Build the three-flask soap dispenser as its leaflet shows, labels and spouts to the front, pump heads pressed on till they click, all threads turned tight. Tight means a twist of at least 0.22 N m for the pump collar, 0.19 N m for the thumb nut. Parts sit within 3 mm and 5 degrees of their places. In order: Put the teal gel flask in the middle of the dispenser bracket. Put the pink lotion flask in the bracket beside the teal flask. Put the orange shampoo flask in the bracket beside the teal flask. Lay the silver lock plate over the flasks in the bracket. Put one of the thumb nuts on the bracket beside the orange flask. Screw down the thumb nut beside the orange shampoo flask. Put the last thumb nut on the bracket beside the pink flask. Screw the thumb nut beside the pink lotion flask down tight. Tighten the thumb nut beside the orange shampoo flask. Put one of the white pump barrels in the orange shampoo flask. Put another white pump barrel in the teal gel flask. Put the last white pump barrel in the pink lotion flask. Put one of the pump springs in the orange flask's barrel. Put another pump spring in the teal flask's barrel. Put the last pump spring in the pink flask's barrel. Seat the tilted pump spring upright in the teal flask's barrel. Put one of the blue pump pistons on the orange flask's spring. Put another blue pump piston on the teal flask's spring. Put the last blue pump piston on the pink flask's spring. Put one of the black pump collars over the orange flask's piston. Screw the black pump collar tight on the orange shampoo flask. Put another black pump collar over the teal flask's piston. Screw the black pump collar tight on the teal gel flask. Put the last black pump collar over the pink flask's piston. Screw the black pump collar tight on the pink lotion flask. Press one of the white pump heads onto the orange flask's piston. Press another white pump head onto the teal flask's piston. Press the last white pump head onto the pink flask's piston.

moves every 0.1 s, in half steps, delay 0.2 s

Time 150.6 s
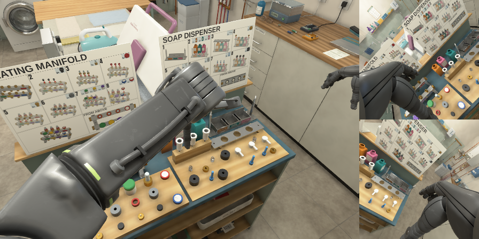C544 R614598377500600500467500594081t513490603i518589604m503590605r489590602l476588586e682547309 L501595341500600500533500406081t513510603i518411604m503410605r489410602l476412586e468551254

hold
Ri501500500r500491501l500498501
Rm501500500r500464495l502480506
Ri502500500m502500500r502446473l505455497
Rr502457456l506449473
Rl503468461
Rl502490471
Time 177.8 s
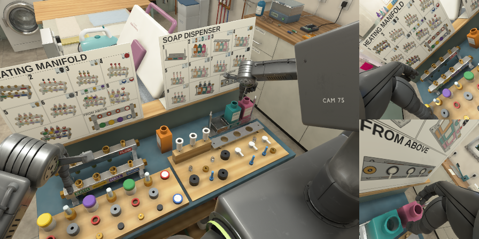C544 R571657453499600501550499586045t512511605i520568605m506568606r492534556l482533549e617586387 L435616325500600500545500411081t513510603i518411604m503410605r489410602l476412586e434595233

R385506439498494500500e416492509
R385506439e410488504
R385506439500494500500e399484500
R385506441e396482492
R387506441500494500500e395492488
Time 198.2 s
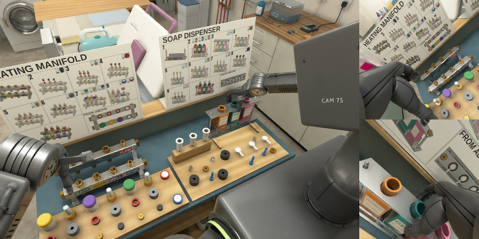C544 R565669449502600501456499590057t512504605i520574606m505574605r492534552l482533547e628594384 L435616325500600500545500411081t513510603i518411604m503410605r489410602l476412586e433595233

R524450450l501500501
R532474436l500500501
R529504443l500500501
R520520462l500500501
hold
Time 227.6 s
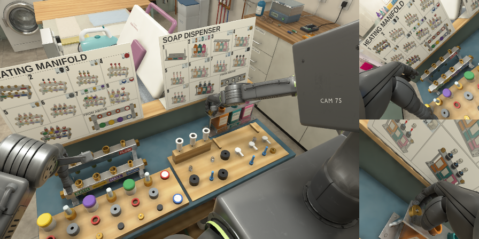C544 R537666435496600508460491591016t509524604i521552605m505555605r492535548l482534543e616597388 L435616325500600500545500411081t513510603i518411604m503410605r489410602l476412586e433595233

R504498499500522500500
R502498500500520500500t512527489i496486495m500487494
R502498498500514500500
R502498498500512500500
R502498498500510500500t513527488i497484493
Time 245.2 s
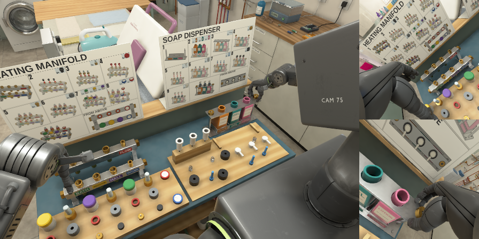C544 R590666459500600500456500590032t513517605i520561605m505562605r492534556l482533550e637594379 L435616325500600500545500411081t513510603i518411604m503410605r489410602l476412586e433595233

R538500510m500496500
R541500518m498492499
R546502519m497488498
R547502515m497485498
R529502516i498493499m498486497
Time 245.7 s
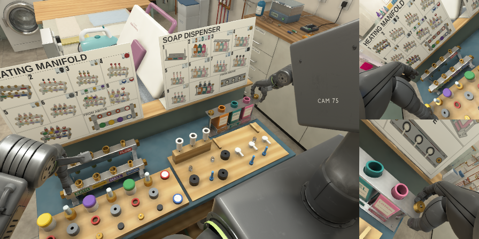C544 R594665460500600500455500589039t513517605i521565606m507571607r492534556l482533550e639595378 L434616325500600500545500411081t513510603i518411604m503410605r489410602l476412586e433595233

R491502520i497488499m500494498
R453500509i498487499m501502500
R435498484i499490499m501505501e476488516
R449498461e502478500
R485498454i500498500e522486488
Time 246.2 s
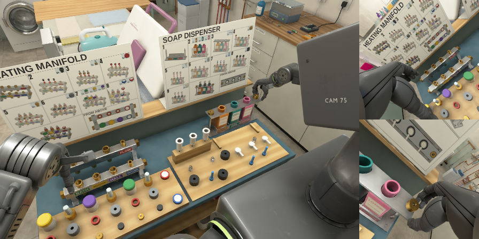C544 R593666463500600500456500590030t513517605i519559605m505559605r492534556l482533550e635596380 L436616325500600500545500410081t513510603i518411604m503410605r489410602l476412586e433595233

R517498469i501504501e526492484
R533498493
R538500510
R543502517i500502500m498493499
R546502519m497489499
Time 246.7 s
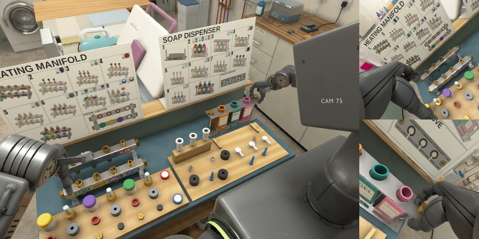C544 R592666458500600500455500589035t513517605i520560606m508569606r492534556l482533550e639593378 L435616325500600500545500411081t513510603i518411604m503410605r489410602l476412586e433595233

R547502517m497486498
R529502516i498494499m498485497
R491502520i497488499m499493498
R455500509i498487498m500502500
R437498484i498490498m501505501
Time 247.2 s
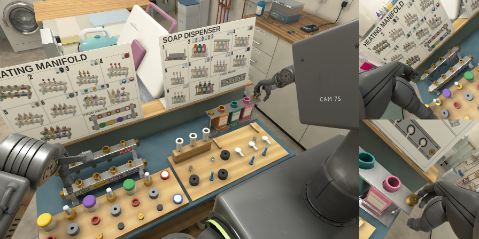C544 R599666462500600500455500590034t513516605i521569606m505557604r492534556l482533550e639595378 L435616325500600500545500410081t513510603i518411604m503410605r489410602l476412586e433595233

R449498461i500493499
R483496456i500497500
R515498469i501503501
R533498493i501505501
R538500510
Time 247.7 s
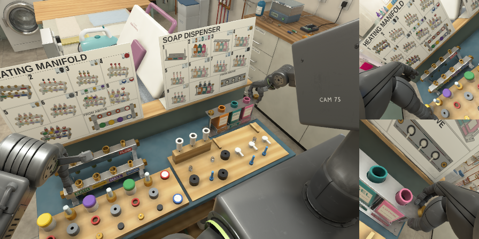C544 R590666458500600500456500590031t513517605i519557604m506563605r492534556l482533550e637594379 L435616325500600500545500411081t513510603i518411604m503410605r489410602l476412586e433595233

R544502519m498493499
R546502519m497489498
R547502515m497485498
R529502516m498486497e487504508
R491502520i497488499e465502522
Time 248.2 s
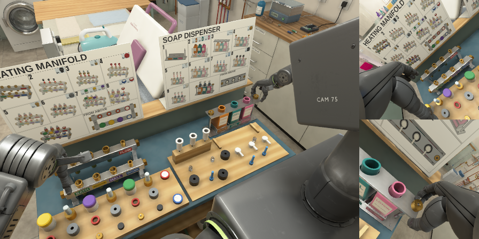C544 R596666461500600500455500589039t513517605i522570606m506567606r492534556l482533550e639595378 L434616325500600500545500411081t513510603i518411604m503410605r489410602l476412586e433595233

R453500509i497487499m500502500e461496522
R435498484i498489499m501505501e476490516
R450498463i499492499e502484500
R485498456i500498500e522484488
R517498469i501504501
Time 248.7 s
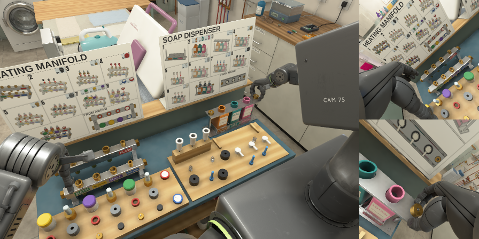C544 R591666462500600500456500590030t513517605i519558605m505561605r492534556l482533550e635595380 L435616326500600500545500410081t513510603i518411604m503410605r489410602l476412586e433595233

R533498493
R538500510i501504500m499496500
R544500519m498493499
R548502519m497489499
R547502515m497486498
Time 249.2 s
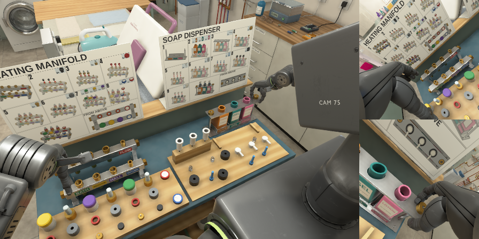C544 R593666459500600500455500589037t513517605i520561605m508571607r492534556l482533550e638593378 L435616325500600500545500411081t513510603i518411604m503410605r489410602l476412586e433596233

R529502516i498493500m498486497
R489502520i497488500m499493498
R465500520i498487499m500502500
R468500513i499490499m501505501
Ri500494499
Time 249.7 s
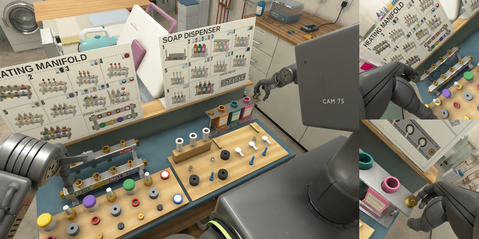C544 R597666463500600500456500590031t513516605i520564606m504556604r492534556l482533550e637595379 L436615325500600500545500410081t513510603i518411604m503410605r489410602l476412586e433596233

R496498501i500499500
Ri500504500
hold
Ri501504500
R495498495
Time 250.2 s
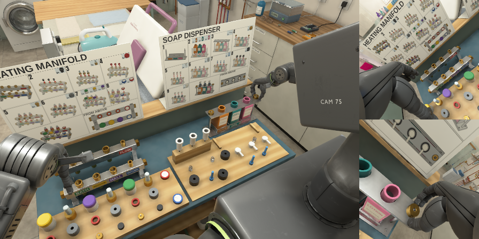C544 R594666465500600500455500590031t513517605i519559605m505561605r492534556l482533550e634595381 L435616325500600500545500411081t513510603i518411604m503410605r489410602l476412586e433596233

R478498477
R465498459
R478498453
R506498459e526486488
R525498482
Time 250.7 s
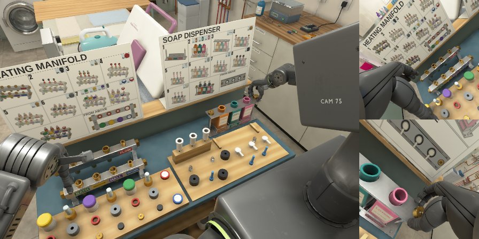C544 R590666461500600500456500590032t513517605i520562605m505561605r492534556l482533550e635594380 L435616325500600500545500411081t513510603i518411604m503410605r489410602l476412586e433596233

R535500503
R539502516m499493499
R546502519m498491499
R547502517m497487498
R543502513i498496500m497485497
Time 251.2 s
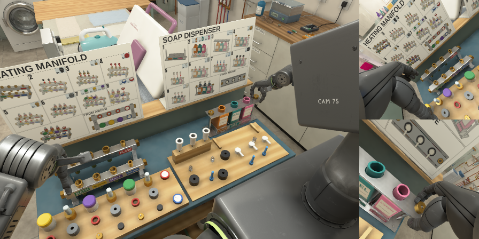C544 R594666460500600500455500589038t513517605i521563605m508571607r492534556l482533550e638593378 L434616325500600500545500411081t513510603i518411604m503410605r489410602l476412586e433595233

R509502517i497490500m498488497
R470502517i497487500m500499500
R443500497i498488499m501504501
R439498471m501506501e489480508
R467498457i500495499
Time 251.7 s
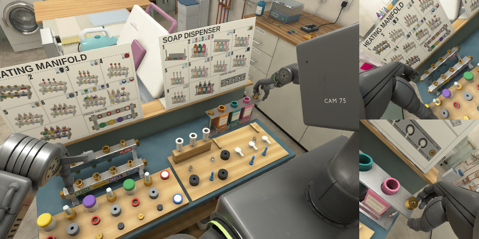C544 R596666464500600500456500590030t513516605i519562606m504557604r492534556l482533550e636595379 L436615325500600500545500410081t513510603i518411604m503410605r489410602l476412586e433595233

R502496459i501501500
R527498480i501504500
R535500503i501505501m500498500
R539502516m499493499
R544502519m498490499
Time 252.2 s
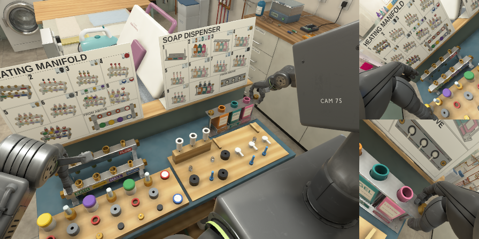C544 R592666458500600500455500589035t513517605i520560605m508569606r492534556l482533550e638592378 L435616325500600500545500411081t513510603i518411604m503410605r489410602l476412586e433595233

R547502517m497486498
R543502515i499497499m498485497
R511502517i497491499m499488497
R473500519i497487498m500498499
R443498497i498488498m500504501
